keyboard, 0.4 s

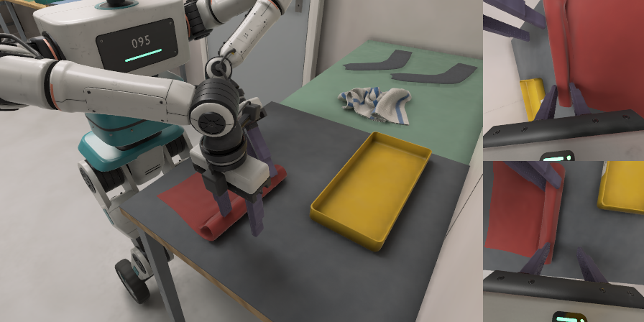R -14 458 403, 10 99 12, 77 0 -64, 68. L 42 480 558, 41 74 -54, -57 67 49, 31. Base. Camera 514, -2 62 78, 100 3 0

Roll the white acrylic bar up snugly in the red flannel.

R> a3 f2 w2 L> a4 w2 k7 l7 z15
